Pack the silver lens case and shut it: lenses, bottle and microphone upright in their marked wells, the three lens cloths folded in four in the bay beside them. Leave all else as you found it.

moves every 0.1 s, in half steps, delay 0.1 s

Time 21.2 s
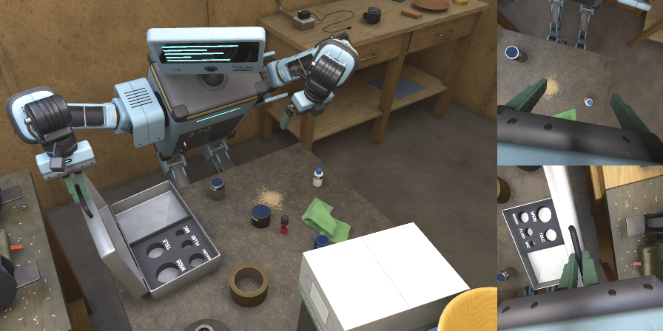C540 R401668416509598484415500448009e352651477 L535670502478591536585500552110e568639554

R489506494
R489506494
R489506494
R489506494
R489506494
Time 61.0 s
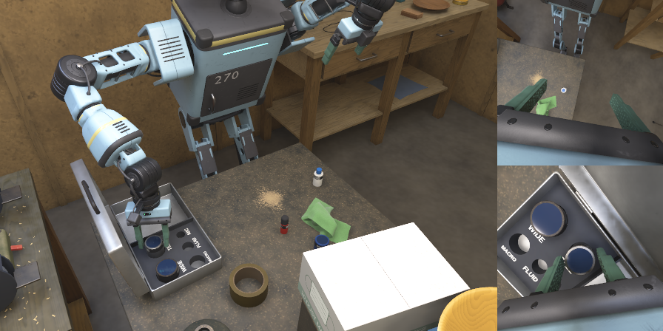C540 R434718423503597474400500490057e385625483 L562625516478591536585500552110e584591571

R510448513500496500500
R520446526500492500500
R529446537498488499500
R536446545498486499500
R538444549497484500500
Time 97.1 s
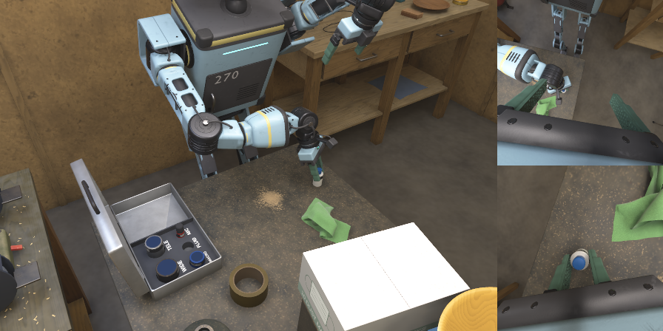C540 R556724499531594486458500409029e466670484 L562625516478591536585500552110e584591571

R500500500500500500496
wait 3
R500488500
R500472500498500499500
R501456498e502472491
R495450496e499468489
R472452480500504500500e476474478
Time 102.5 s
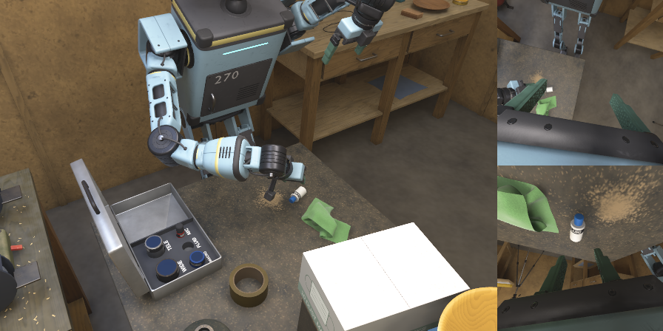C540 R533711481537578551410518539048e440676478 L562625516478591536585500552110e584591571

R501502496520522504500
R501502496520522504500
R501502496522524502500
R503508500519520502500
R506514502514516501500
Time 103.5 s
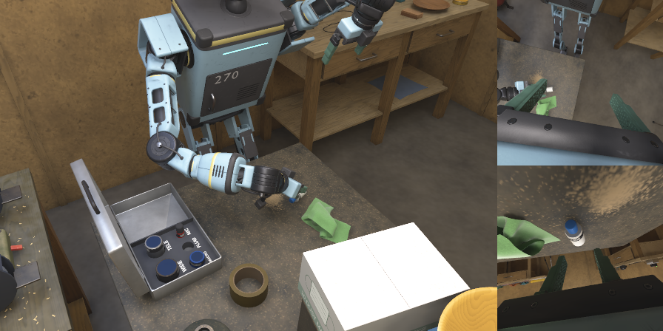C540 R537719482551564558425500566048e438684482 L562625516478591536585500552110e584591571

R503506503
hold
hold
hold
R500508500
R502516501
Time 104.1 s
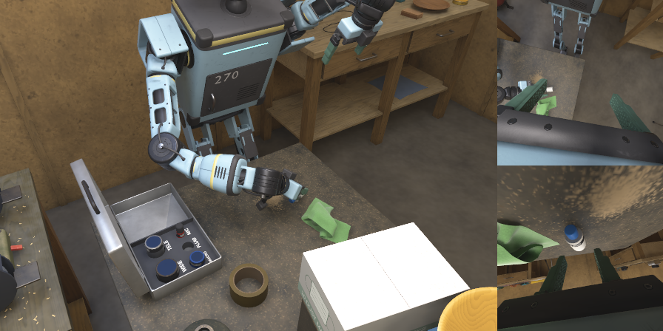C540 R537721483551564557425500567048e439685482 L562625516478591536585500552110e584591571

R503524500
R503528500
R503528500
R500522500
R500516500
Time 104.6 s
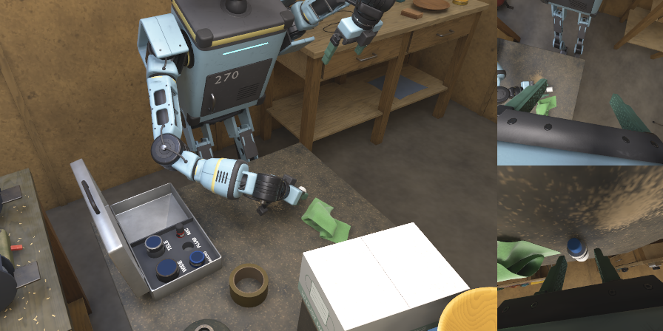C540 R538727483551564557425500566048e440687484 L562626516478591536585500552110e584591571

R500510500
R500504500
R500502500
hold
hold
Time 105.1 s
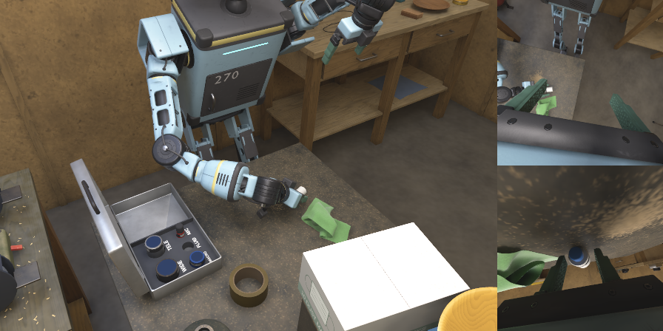C540 R538730483551564557425500566048e441688485 L562625516478591536585500552110e584591571

R500500500500498500494
hold
R500498500500500500494
R500500500500500500494
R500500500500500500494
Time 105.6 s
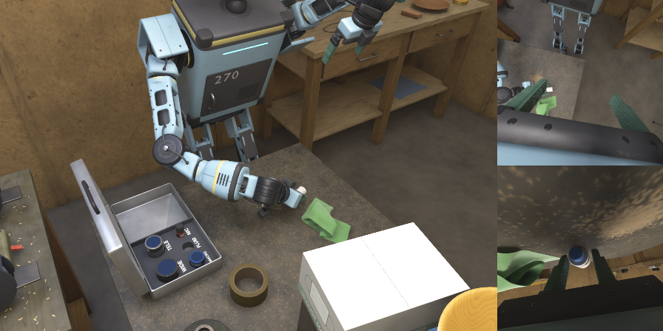C540 R538730483551564558425500566036e441688485 L562625516478591536585500552110e584591571

R500500500500500500494
R500500500500500500494
R500500500500500500494
hold
R500500500500500500494
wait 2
R500490500
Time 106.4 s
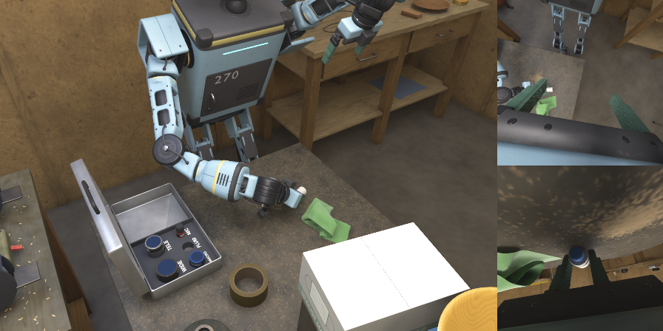C540 R538730483551564558425500566028e441688485 L562625516478591536585500552110e584591571

R500480500
R501470498
R498462499
R495456496494498501500
R492456494486494501500
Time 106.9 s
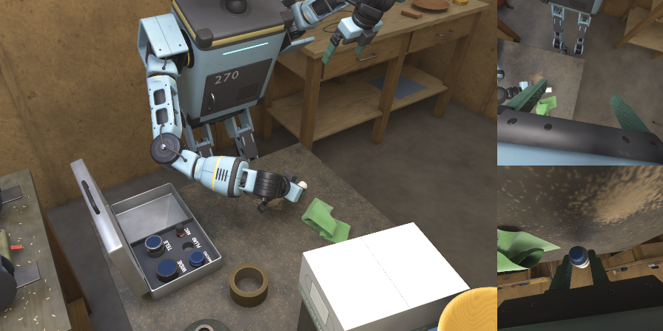C540 R538722483550565557425500566028e440686483 L562625516478591536585500552110e584591571

R486454491480488502500
R483456489476484504500
R477464484473484504500
R472478480472484503500
R468490479475484503500e479472485
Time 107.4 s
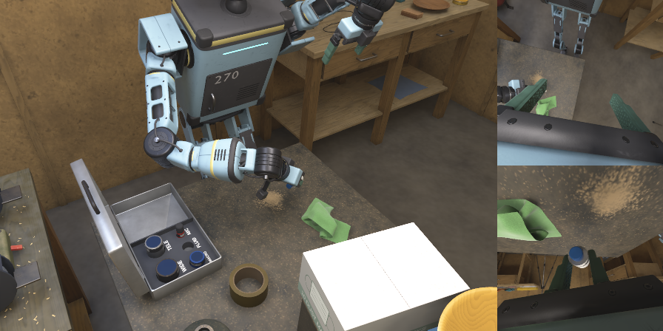C540 R533711480542577547417511555028e438678478 L562625516478591536585500552110e584591571

R465496477475484503500
R463500475475484503500
R463500475475484503500
R465500474473484504500
R466500475472484503500
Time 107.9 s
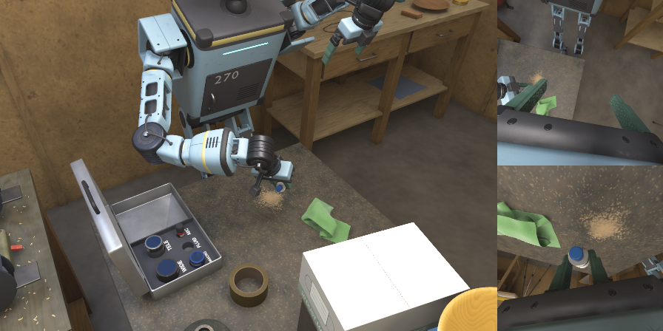C540 R523711473534588532410521538028e431672475 L562626516478591536585500552110e584591571

R463500475472486503500
R463498475475486503500
R465498474475484503500
R465498474473484504500
R466498475473484504500
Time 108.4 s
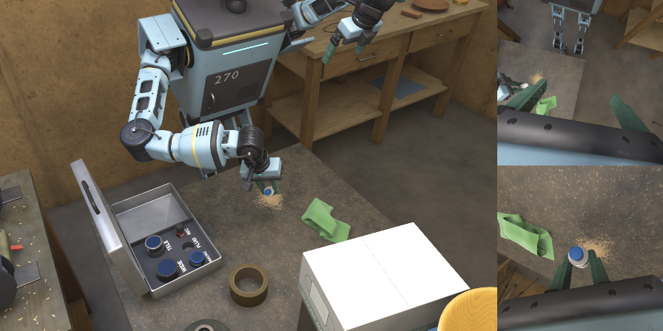C540 R514710466528595513405526518028e424668474 L562625516478591536585500552110e584591571

R466498475475484503500
R465498474475486503500
R465496474473486501500e467482499
R466496475472484503500
R466496475473484504500
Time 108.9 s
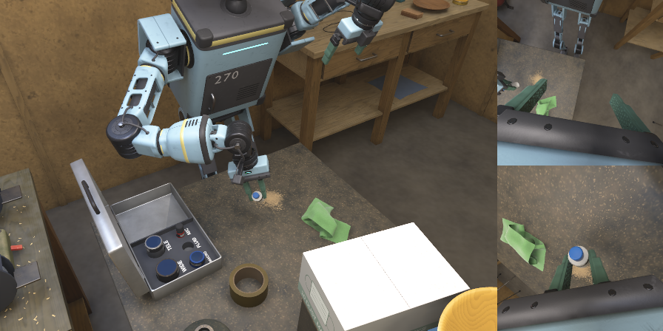C540 R504710459525596492403525498028e415664473 L562625516478591536585500552110e584591571

R466496475475484503500
R467496473475484503500
R466496475473484504500
R466496475472486503500
R466496475473486501500
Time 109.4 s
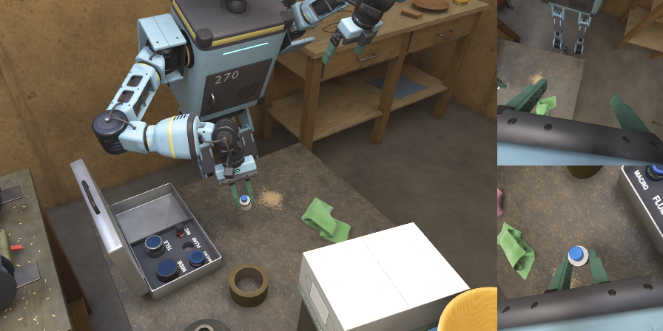C540 R495708453524593472404518477028e406661475 L562625516478591536585500552110e584591571

R466496475475484503500
R467494473475484503500
R467494473475484503500
R468494476472484503500
R466494475472486503500
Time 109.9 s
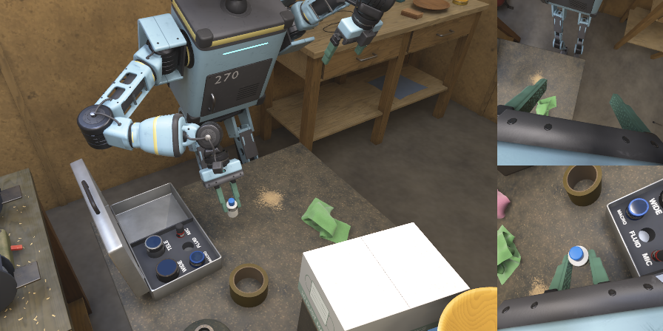C540 R485707446528584453409508460028e395660478 L562625516478591536585500552110e584591571

R462496474477488502500e456484519
R459498472486490501500
R451498468492496501500
R445502466
R444502465
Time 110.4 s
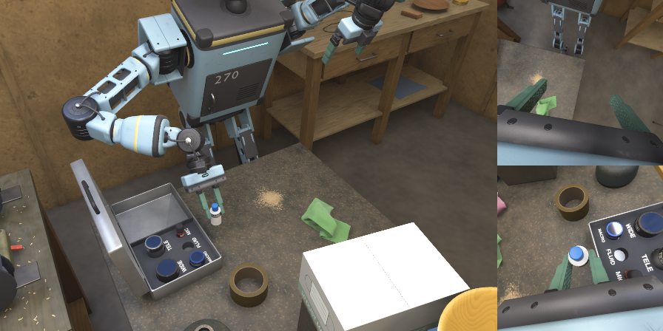C540 R474706438531576443412499452028e383656484 L562625516478591536585500552110e584591571

R443504466
R444506467
R450508470
R459516474
R468524479
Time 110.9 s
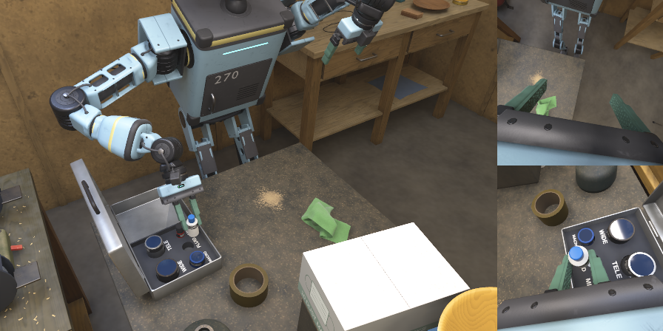C540 R459708429531576443412499452028e374652490 L562625516478591536585500552110e584591571

R482530488
R493530496
R497526500
R500518500
R500508500
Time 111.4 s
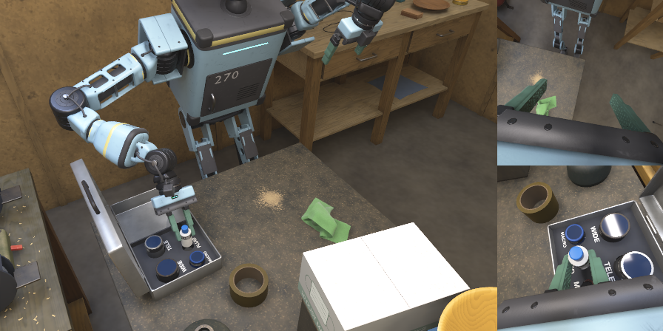C540 R455715427530576443412499452028e372653491 L562626516478591536585500552110e584591571

hold
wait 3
R503502500
R503504500
R502506501
R500506500
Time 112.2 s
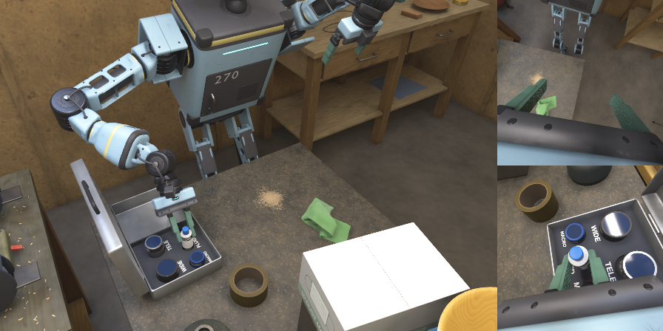C540 R456716427530576443412499452028e373654491 L562625516478591536585500552110e584591571

R500504500
R500504500
R502508501
R500510500
R500510500
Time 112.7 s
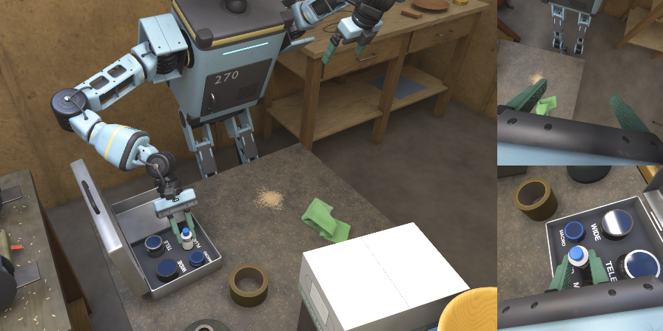C540 R456718427530577443412500452028e373655491 L562625516478591536585500552110e584591571

R500510500
R500510500
R500510500
R500510500
R500508500
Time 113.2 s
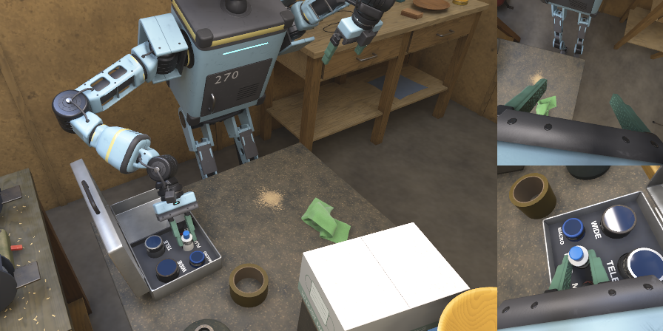C540 R456721427530576443412499452028e374656491 L562625516478591536585500552110e584591571

R500506500
R499504502
R499504502
hold
hold
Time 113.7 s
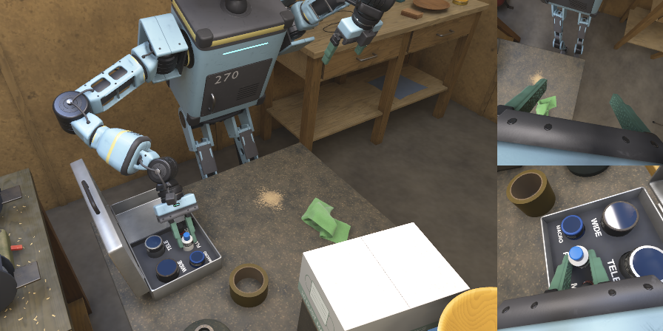C540 R456723427531576443412499452028e374656491 L562625516478591536585500552110e584591571

hold
R500500500500498500510
hold
hold
hold
hold
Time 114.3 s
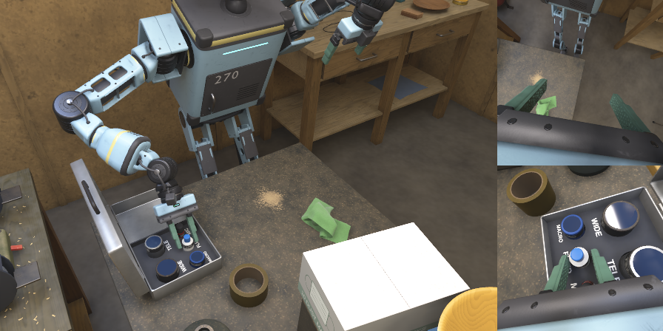C540 R456723427531576443413499451038e374656491 L562625516478591536585500552110e584591571

hold
R500486500e500488497 L501514493497502497460
R500470500 L500530487494504498460
R500454497 L501546480491504495460
R503444500 L502554476488506496460
R512444504504498501500 L503560474487506494460
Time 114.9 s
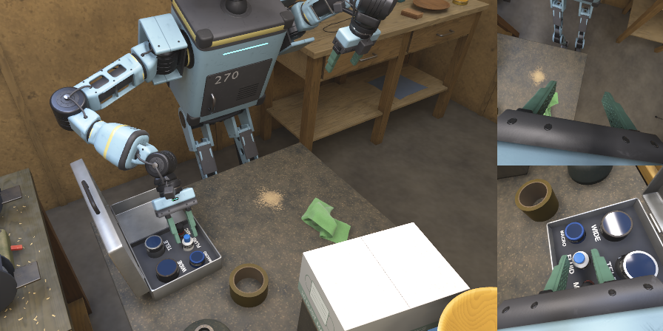C540 R456715427531576443413500451038e373653491 L562633512481593532587500550073e585592571

R524448512507496504500 L503560474487506494500e507510495
R548456521512492507500 L501560473487506494500
R566464530518490512500 L503560471487506494500
R573470534520488514500 L504560473487506494500
R574468532520488514500 L501560473487506494500
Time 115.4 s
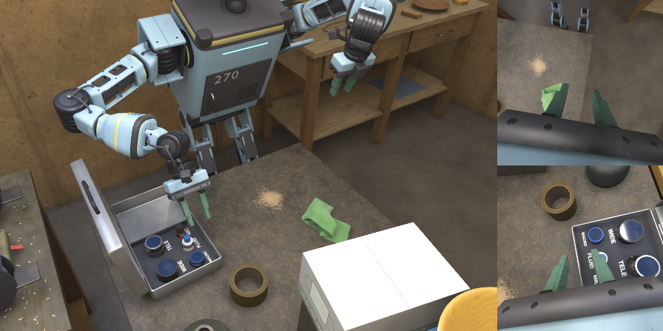C540 R467703432529584455416500446038e378652486 L563650505488597521590502544040e588597569

R577472532518486512500e575496455 L501560473487506494500e503514490
R578478530516484513500 L501558473487506494500
R579486526514484511500 L501558473487508494500
R583490524513482513500 L501560473488508493500
R585492523511482512500 L501560473487506494500
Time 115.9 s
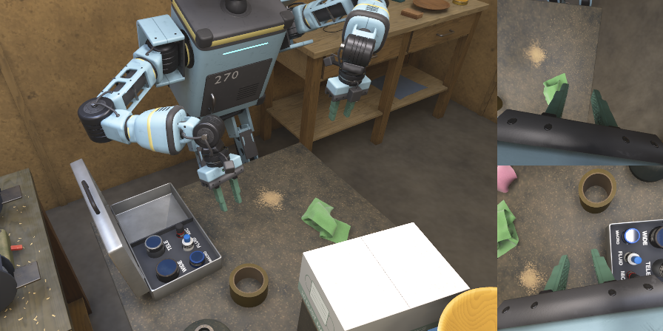C540 R489697440524593472424500434038e399652475 L563666497494599510593502538040e589602566

R585492523511482512500 L501558473487506494500
R583490524511482512500e595488485 L503558474487506494500e499518486
R583490524510482510500e596484490 L501558473487506494500e496516486
R583492521510482510500 L501558473487506494500
R579494520510482510500 L500556474488506496500
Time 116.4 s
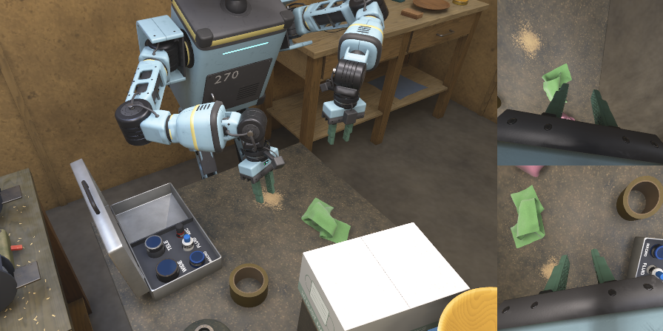C540 R512695446517598486437499422038e425650470 L563682490500600498595501532040e589607562

R563492518508486509500 L502544478491504495500
R544494513505490507500 L501530486493504496500
R521498506 L499514492
hold
R500500500
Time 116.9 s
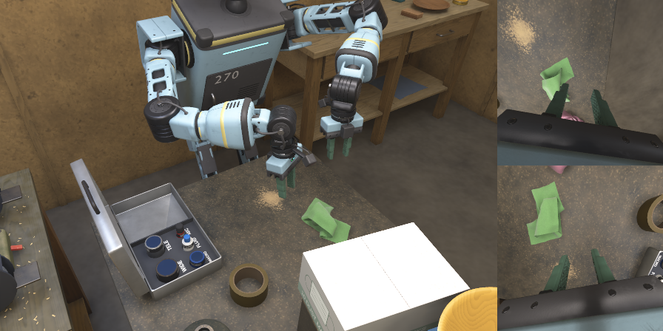C540 R524693450511599492445500416038e444648471 L564691486502600492596500529040e589613559

hold
L502500501500498500510
R503506503 L505498507503494503500
R506510508502500501500 L507494511506488505500
R510516513 L512492517510482510500
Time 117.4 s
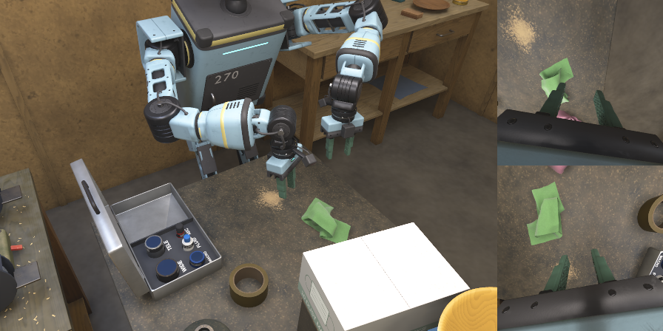C540 R525694450512599492445500416038e444648471 L564691487501600493595501532050e589613559

R511520514502498501500 L515490523513478513500
R513522516503498503500 L514490524514476511500
R513522516 L514490521514474511500
R512522517502500504500 L515490523514474514500
R513522516 L514490524514476514500e513502513
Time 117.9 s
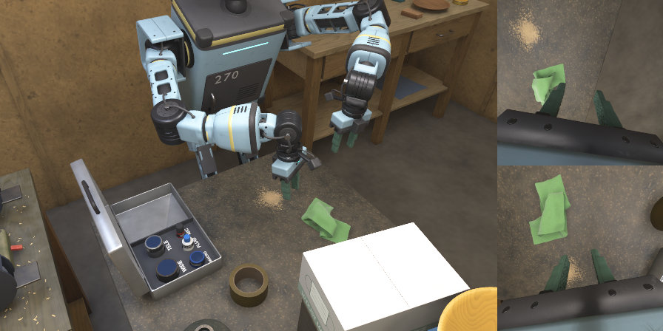C540 R528700454510599495446501416038e447651472 L568688492491599504585506553050e592614562

R513522516500498503500 L515490523514476511500e510500510
R513522516502498501500 L515490523514474511500e510500510
R512524517503498503500 L515490523516474513500
R515520517 L514486521513476513500
R515516517500500503500 L514488521513476513500
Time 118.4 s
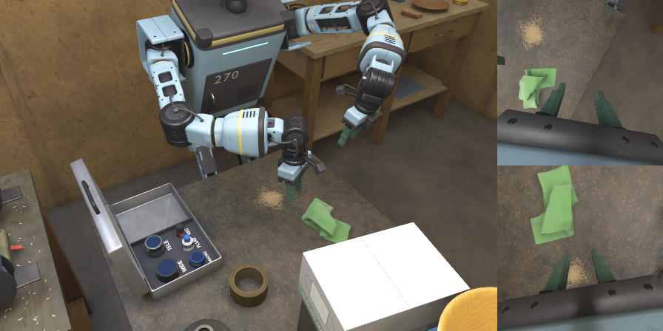C540 R532706459507600496447501415038e452654474 L572685498477596514569506572050e596614565

R516518518500500503500 L514490521514476514500
R519516518502500501500 L515488520516474513500
R519514518502500501500 L515488520514474511500
R519514518e522500508 L514488521513476513500
R519516518500498503500 L512488520513476513500
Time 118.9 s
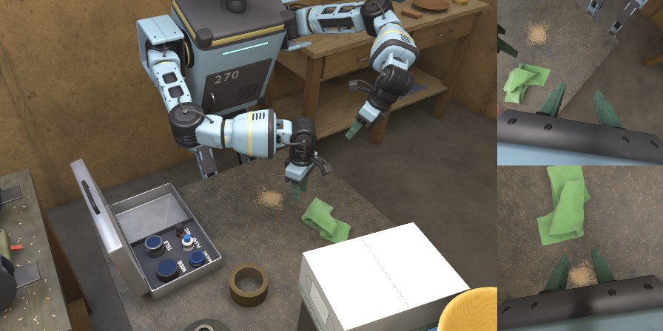C540 R537710464505600497447500415038e457656476 L576682504462591518549503587050e600616569

R519514518 L511488514509476515500
R518514520502500501500 L508488509506476518500
R519514518502500501500 L503486505502478520500
R519514518502500501500 L502486501499478520500
R518514520502500501500 L502486501498478522500e518508528
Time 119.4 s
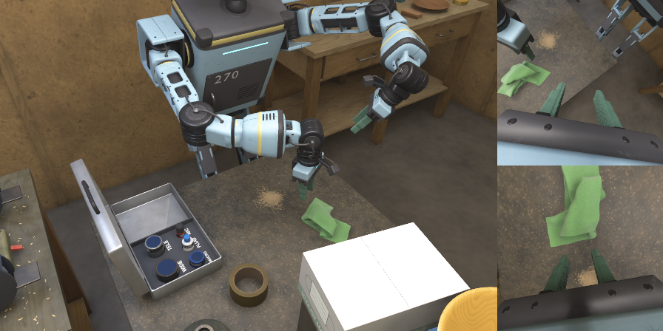C540 R542714469503600498448500415038e463657479 L578678507444582513528504596050e605619575

R519514518500500503500 L503486503498476522500
R519514518500498503500 L504486501498476522500
R519512518502498501500 L503484500498478522500
R519516518502500501500 L503486500498478522500
R517514517502500501500 L504486501498476522500
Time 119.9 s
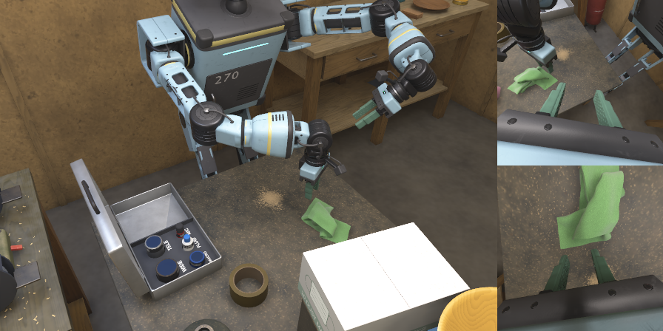C540 R547718474501600500448500414038e469660482 L579674507427569498506509599050e610622583

R516514518 L504486501498476522500
R513514516 L506484499498478522500
R508516509 L506484499498478522500
R504516501 L506484499498476522500
R501514498 L504484501499476520500e512510536
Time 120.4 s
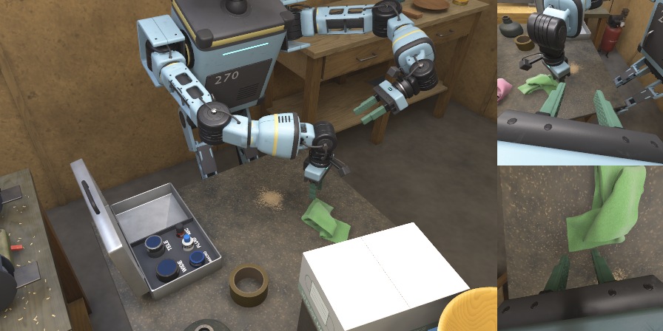C540 R550722477501600500448501414038e474662486 L580670507418553480482509598050e615627593

R500514500 L507484501499478520500e509508536
R499516502 L507484501498478522500e509512536
R499516502500500503500 L507486501498478522500e508512540
R500514500 L507484501498476522500
R500514500500500500500 L507486501496478520500
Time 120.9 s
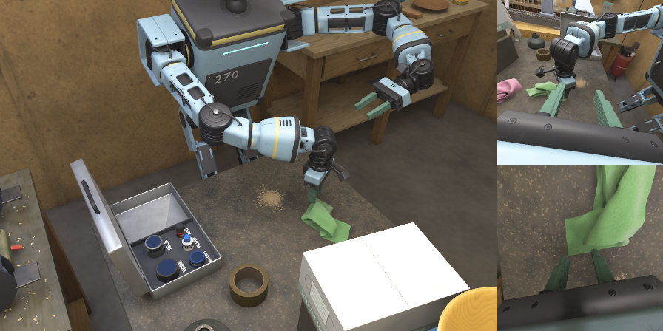C540 R550726477500600500448500414038e474663487 L582665507415536461459504591050e618630603

R500512500 L507488501497482516500
R500508500 L506492499500488510500
L503496500501494506500
hold
hold
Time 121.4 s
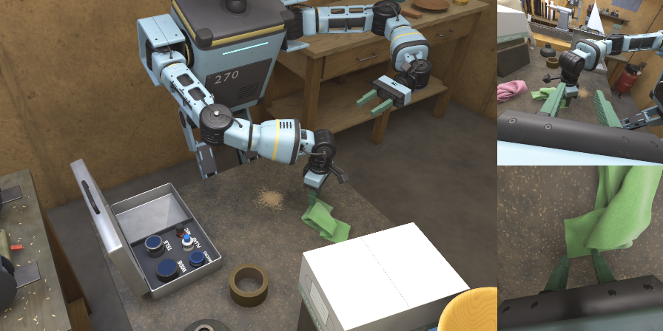C540 R550729477500600500448500414038e475665488 L583663507417526450448500586050e619633610

hold
R497504500
R497508500
R497512500
R499512502
R499510502
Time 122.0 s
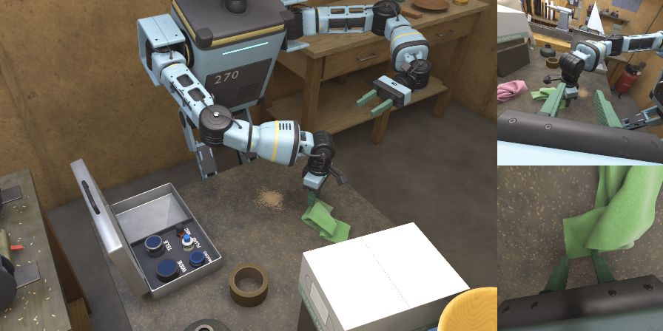C540 R550731477500600500448500414038e474665488 L583663507417526450448500586050e619633610

R500508500
R500508500
R500506500
R500506500
R500506500
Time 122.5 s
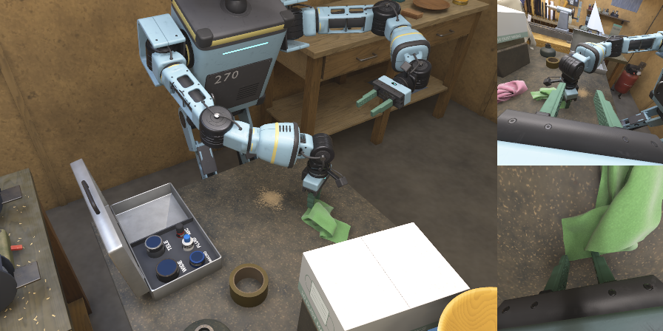C540 R550733477500600500448500414038e474667488 L583663507417526450448500586050e619633610

R500500500
hold
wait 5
R500502500
R500506500
hold
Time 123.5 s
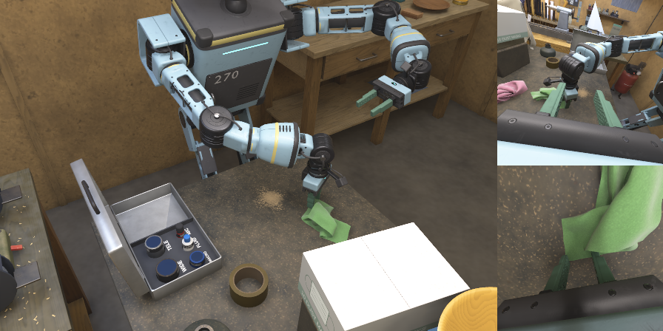C540 R550733478500600500448500414038e474667488 L583663507417526450448500586050e619633610

R500508500
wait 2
R500508500500500500493
hold
R500506500502500501493
R498506499502500501493
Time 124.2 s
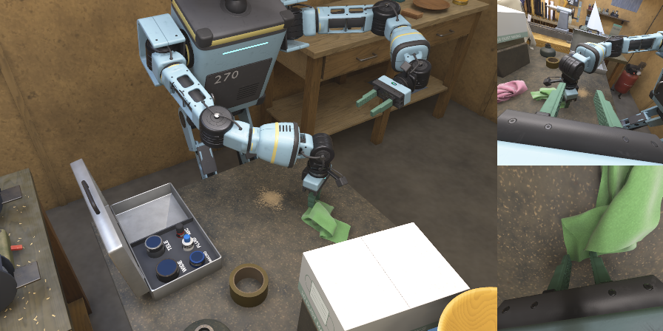C540 R550733477500600500448500414028e475667488 L583663507417526450448500586050e619633610

R500506500500500500493
R499506502500500500493
R499506502500500500493
R499506502500500500493
R500506500502500501494
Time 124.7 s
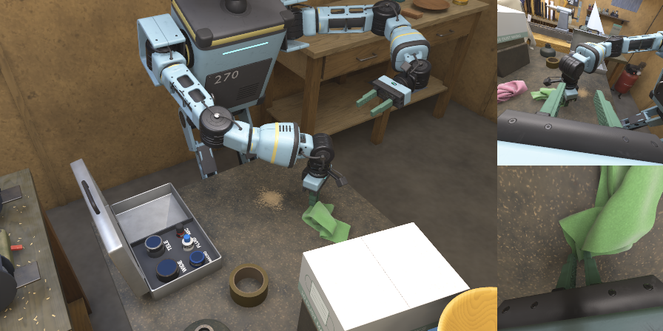C540 R550733477500600500448500414011e474667488 L583663507417526450448500586050e619633610

hold
R499508502500500500497
hold
R499506502500500500497
hold
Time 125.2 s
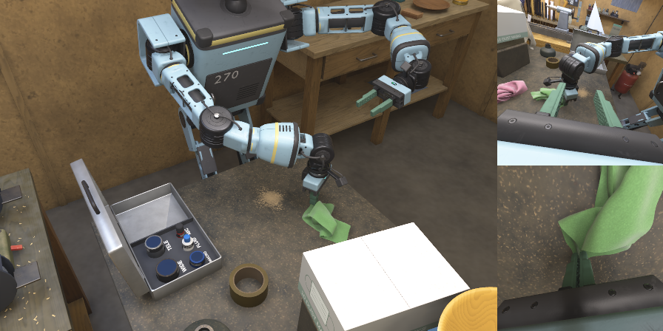C540 R550733477501600499448500414002e474667488 L583663507417526450448500586050e619633610

hold
R499508502502500501504
hold
hold
R499506502
hold
hold
R499508502
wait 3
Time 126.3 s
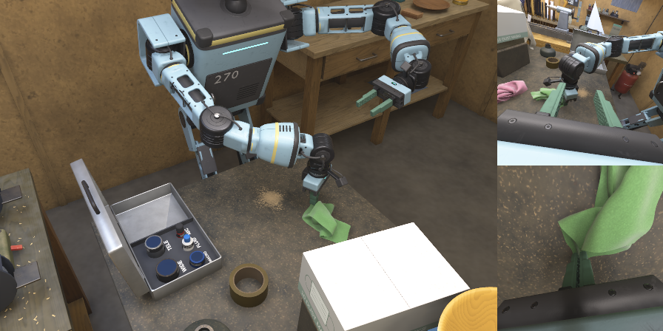C540 R550733477500600500448500415002e475667488 L583663507417526450448500586050e619633610

R499506502
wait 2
R500494500
R500486500
R500474500
R498466499500498500500
R498458499501496498500
R497454497500494497500
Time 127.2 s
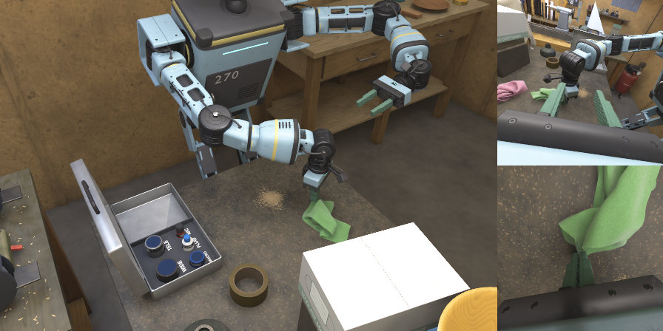C540 R550727477500600500449500414002e474665487 L583663507417526450448500586050e619633610

R494444495498486496500
R489436491498478493500
R488434490498476493500
R489434488498476493500e475464477
R489434488498474493500
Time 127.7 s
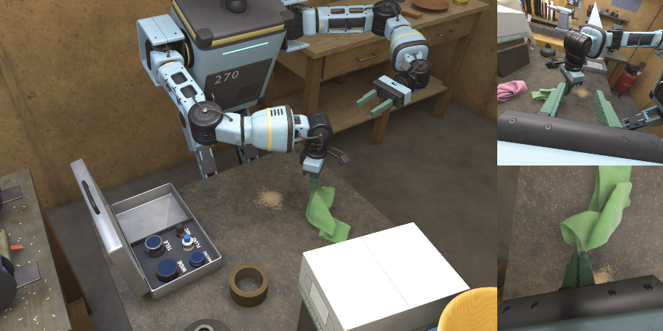C540 R548711476506600499462501408002e468658481 L583663507417526450448500586050e619633610

R488432490499474492500
R488432490499476492500
R488434490499476492500
R487434494499474492500
R483434499501472493500
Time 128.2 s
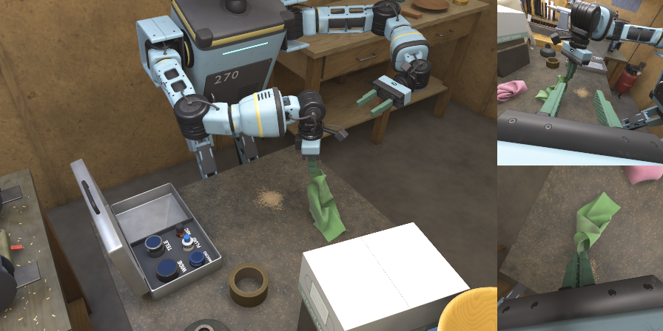C540 R544693473514599499485501401002e461650476 L583663507417526450448500586050e619633610

R482434500501470493500
R482434500502470491500e473470489
R480434499502472491500
R482434500502472491500
R482436500504470493500
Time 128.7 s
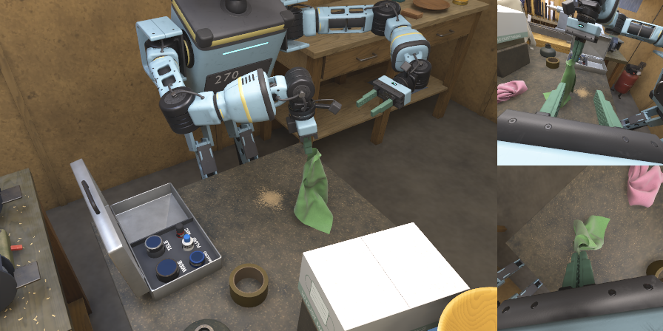C540 R539674473521598504512501401002e454642473 L583663507417526450448500586050e619633610

R480434499504470493500
R480434499502472491500
R482438500501474493500
R486450501502478494500
R489466501501484496500
